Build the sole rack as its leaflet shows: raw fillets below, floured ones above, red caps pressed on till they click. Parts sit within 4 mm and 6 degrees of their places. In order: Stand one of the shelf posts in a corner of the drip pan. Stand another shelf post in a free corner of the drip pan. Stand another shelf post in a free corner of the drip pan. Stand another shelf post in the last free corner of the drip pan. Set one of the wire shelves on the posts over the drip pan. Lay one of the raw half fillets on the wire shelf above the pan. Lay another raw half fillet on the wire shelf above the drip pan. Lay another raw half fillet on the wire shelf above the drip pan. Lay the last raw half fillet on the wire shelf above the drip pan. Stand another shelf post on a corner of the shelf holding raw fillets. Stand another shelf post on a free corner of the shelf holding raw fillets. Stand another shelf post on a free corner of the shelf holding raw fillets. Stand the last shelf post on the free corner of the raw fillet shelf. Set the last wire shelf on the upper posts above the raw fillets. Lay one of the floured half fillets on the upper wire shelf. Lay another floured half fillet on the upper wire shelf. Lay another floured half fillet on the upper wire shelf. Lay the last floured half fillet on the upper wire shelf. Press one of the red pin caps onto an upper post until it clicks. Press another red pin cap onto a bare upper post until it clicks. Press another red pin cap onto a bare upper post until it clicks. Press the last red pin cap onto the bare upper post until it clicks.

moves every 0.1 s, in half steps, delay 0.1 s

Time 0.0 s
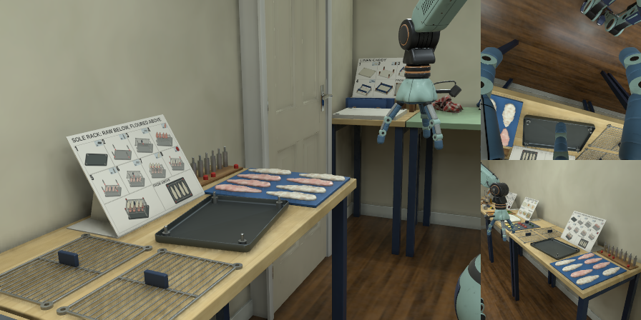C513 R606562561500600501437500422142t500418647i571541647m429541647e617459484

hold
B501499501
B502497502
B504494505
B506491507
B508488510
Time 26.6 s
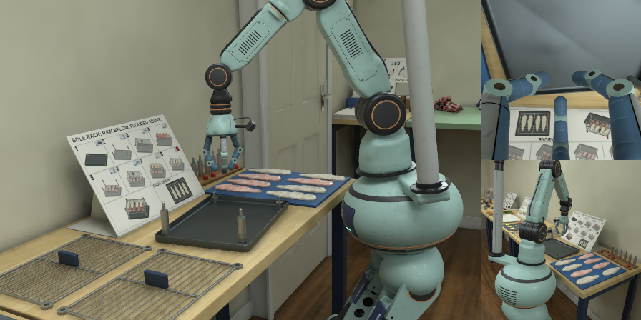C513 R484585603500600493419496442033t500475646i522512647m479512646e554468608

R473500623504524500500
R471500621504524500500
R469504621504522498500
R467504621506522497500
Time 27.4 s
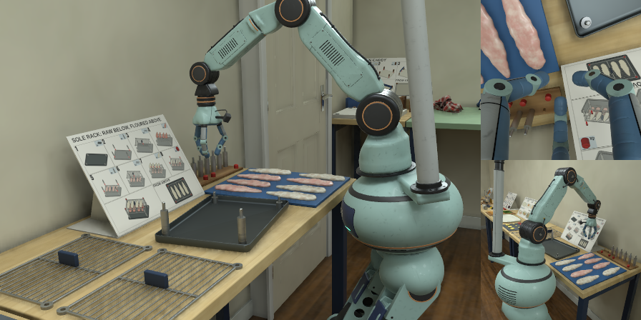C513 R471586657500600497404499472033t500475646i522512647m479512646e541479628

R456516616504522500500
R454518615504522502500
R454520611504522502500
R455520602502522502500
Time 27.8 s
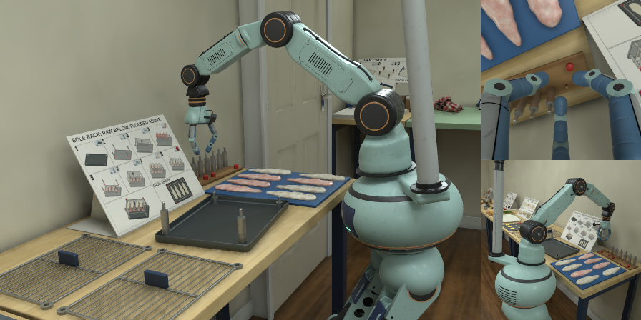C513 R462589682500600498401500489033t500475646i522512647m479512646e532493641

R465518577502516502500
R476514548502510500500
R486506521
R495502507
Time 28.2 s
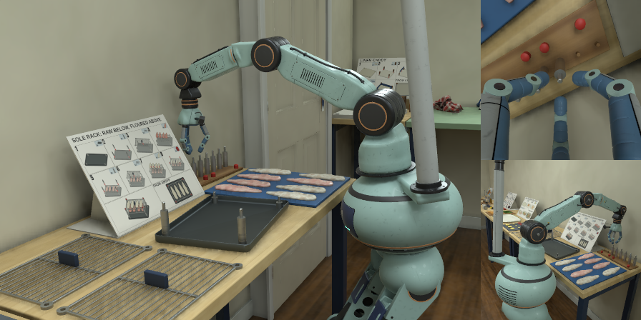C513 R455593699501600499400501502033t500475646i522512647m479512646e525511652

R500500500502500502500
hold
hold
R500518500
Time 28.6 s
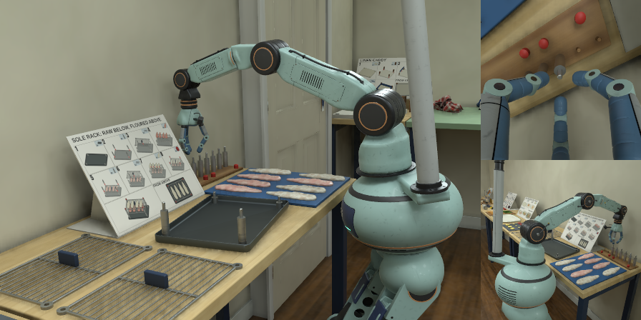C513 R454593700500600500400500502033t500475646i522512647m479512646e525512652

R500536502
R500548502
R500552500t500503500i497499500m502499500
R500546500t500503499i495497498m505498498
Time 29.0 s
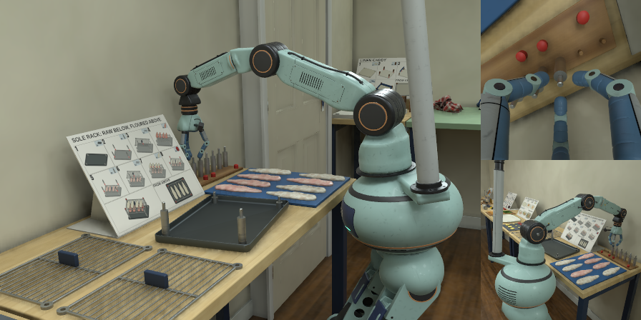C513 R454600700500600500400500502033t500475646i522512647m479512646e524514653

R500538500t500502500i498499500m502499500
R500520500t500504499i494496498m506497498
Rt500500501i501500501m499500501
Rt500504499i494497498m506497498
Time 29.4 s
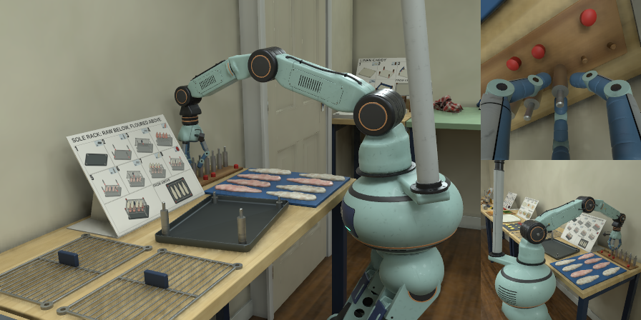C513 R454608700500600500400500502026t500478646i518510646m482510646e523517654

Rt500502501i498499501m501499501
Rt500509501m507496501
Rt500503501i498499502m501499502
Ri497498500m503498500
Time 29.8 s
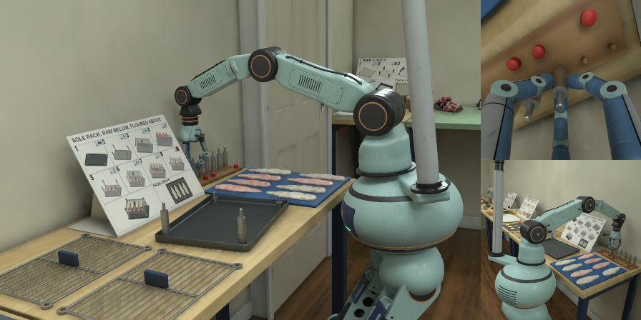C513 R454608700500600500400500502019t500482646i515509646m485508646e523517654

Rt500504498i495497497m504497497
Rt500510495i488493493m512493493
Rt500515492i483491489m517491489
Rt500512494i487493492m513493492
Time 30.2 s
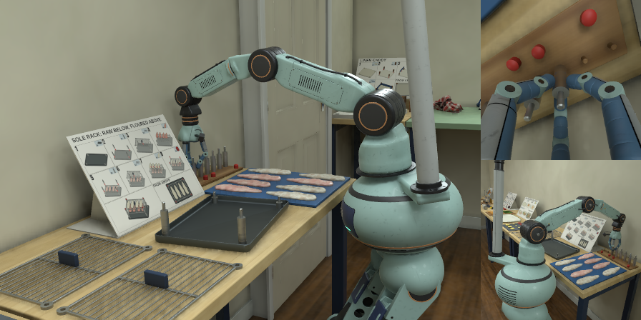C513 R454608700500600500400500502016t500484647i514508646m487507646e523517654

Rt500511495
Rt500510495i488492493
hold
hold
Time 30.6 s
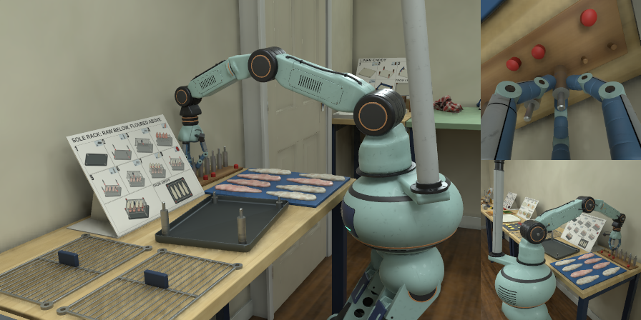C513 R454608700500600500400500502014t500485646i513508646m487508646e523517654

R500472500
R503448494
R525444460
R547458420
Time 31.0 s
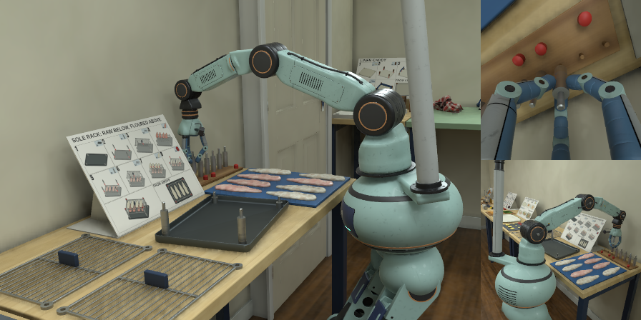C513 R455601699500600500400500502014t500484646i514508646m487507645e524514653

R559472394t500511495i486492493m513492493
R558486388t500513494i485491491m515491491
R550494381t500515493i483490490m517490490
R539494378t500515492i482489489m518489489
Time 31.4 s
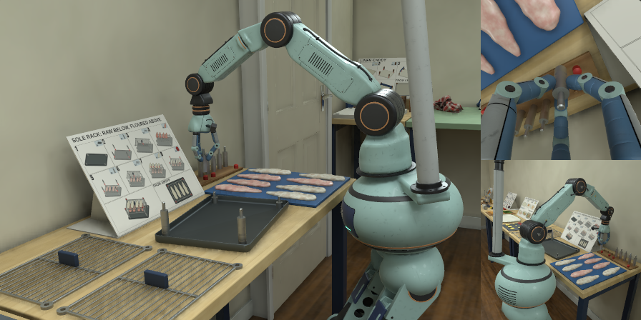C513 R467595676499600501400499502014t500485646i513508646m488507645e533491640

R531494375
R523494375
R517494378
R512496386
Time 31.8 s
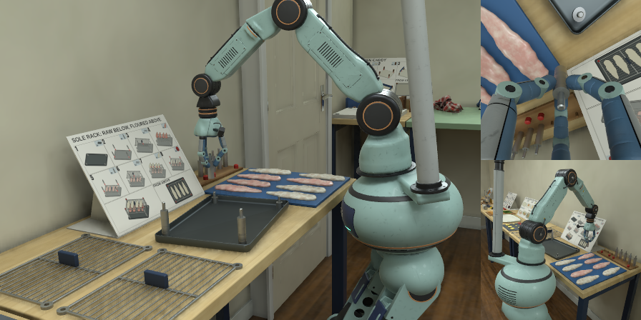C513 R473594649499600501400499502014t500485646i513508646m488507645e539480626

R508496411
R503498442
R500500472
R499500492
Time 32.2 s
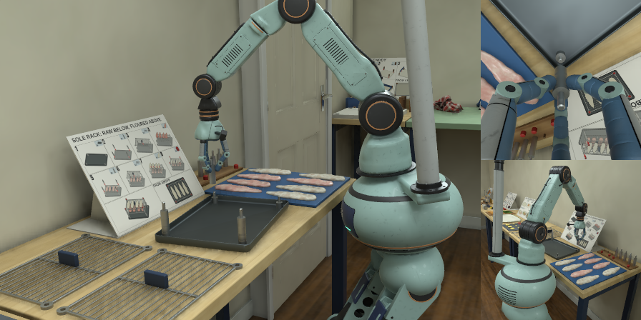C513 R475594632500600500400500502014t500485646i513508646m488507645e542476617

hold
hold
R502516500
R504532500
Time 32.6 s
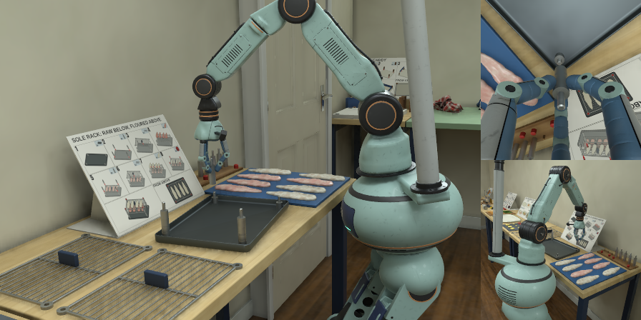C513 R475594632500600500400500502014t500485646i513508646m488507645e542476617

R504530500
R502520500
R500518500
R500520500
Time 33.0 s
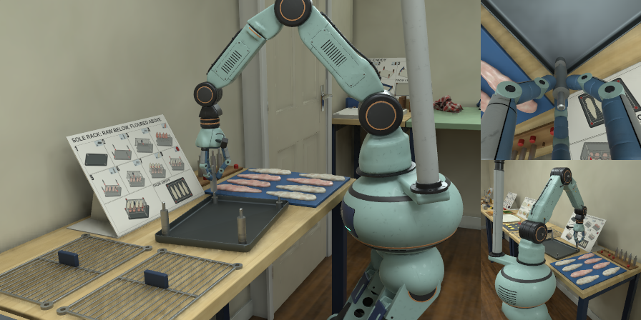C513 R475600632500600500400500502014t500485646i513508646m488507645e540478618

R500522500
R500522500
R500514500
hold
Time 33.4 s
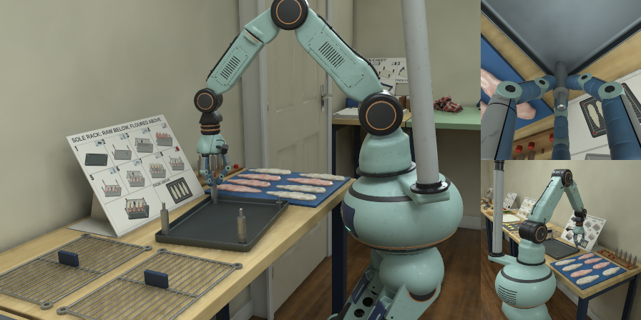C513 R475604632500600500400500502014t500485646i513508646m488507645e537480618

hold
Rt500508497i490494495m509494495
Rt500499500i499500500m501500500
Rt500498500i502501500m498501500
Rt500496500i504502500m497502500
Rt500493500i507504500m493504500
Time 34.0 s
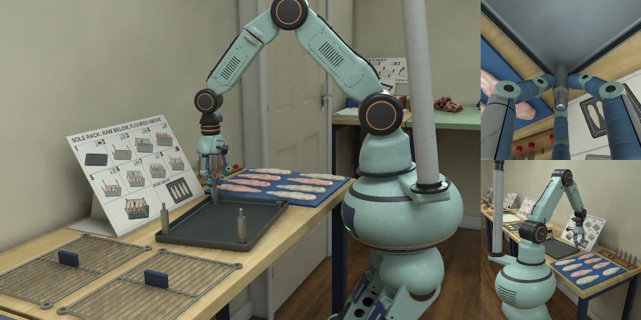C513 R476604632500600500400500502018t500482646i515509646m486508646e537480618

Rt500492500i507504500m492504500
Rt500495500i505503501m494503501
hold
hold
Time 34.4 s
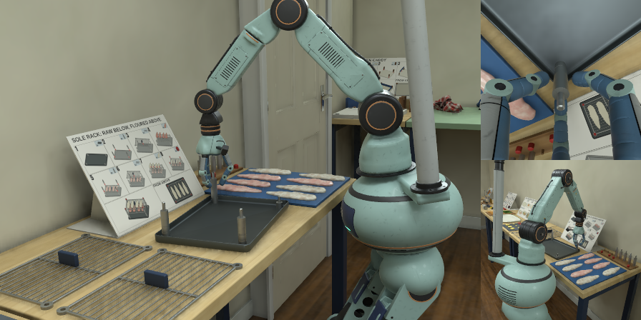C513 R476605632500600500400500502034t500475646i522513647m479512647e537480618

hold
R500492500
R500478500
R500458500
R500436500
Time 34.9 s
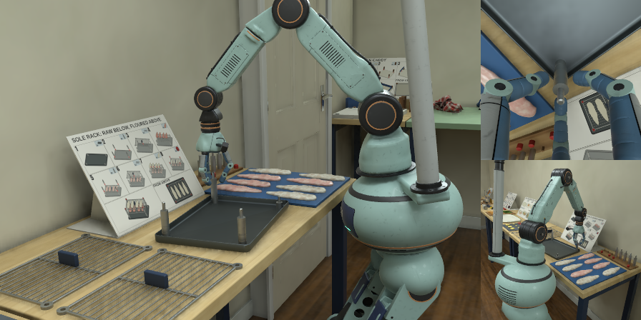C513 R476601632500600500400500502034t500475646i522513647m478512647e538479618

R496434524
R486448566
R478468596
R476488611
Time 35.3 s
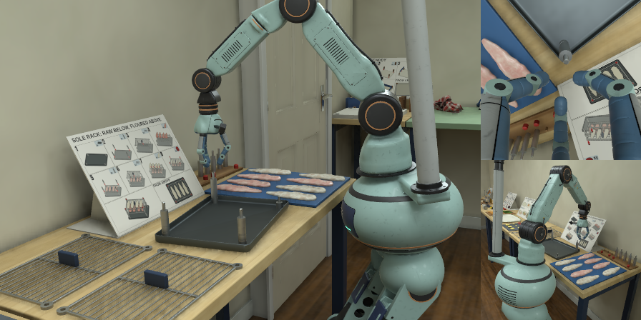C513 R474589641499600500400499502034t500475646i522513647m478512647e543476619

R476500615
R474504617
R476508615
R476510615
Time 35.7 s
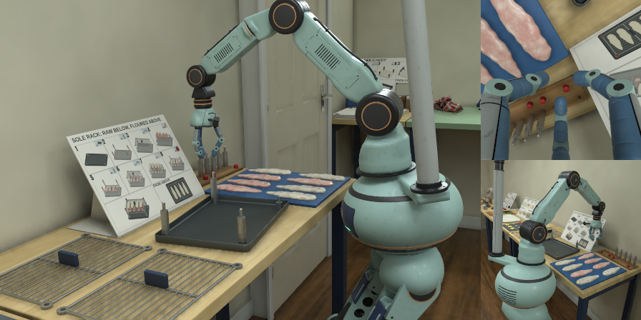C513 R468589666500600499400500502034t500475646i522513647m478512647e538482630

R474510615
R476512613
R478512610
R477512606
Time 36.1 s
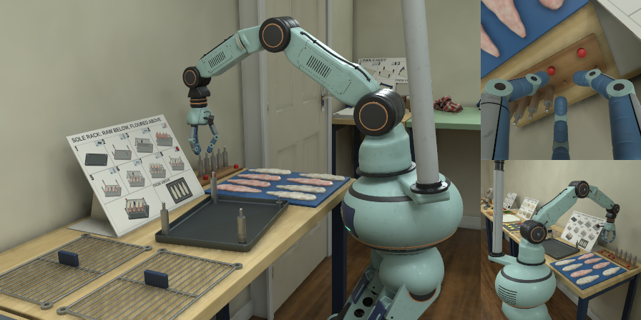C513 R463591691500600499400500502034t500475646i522513647m478512647e532495644

R480510590
R485508562
R493506535
R497502514
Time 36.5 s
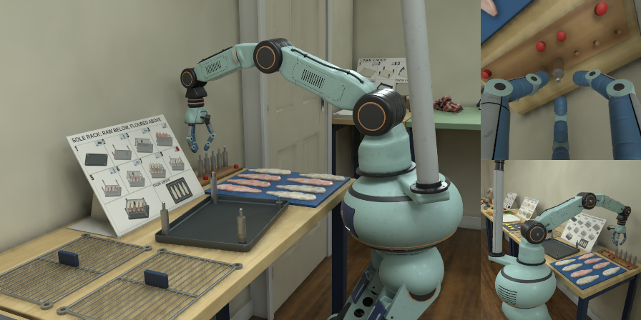C513 R460593708500600499400500502034t500475646i522513647m478512647e528511656

hold
hold
hold
R500518498
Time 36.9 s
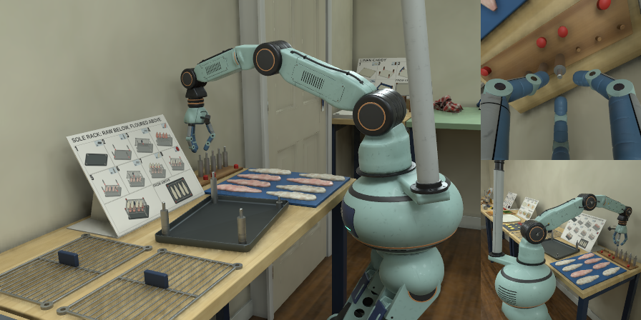C513 R460593709500600500400500502034t500475646i522513647m478512647e527512657

R502536500
R500548500
R500552500t500501500i499499500m501500500
R500548500t500504499i494496498m506497498
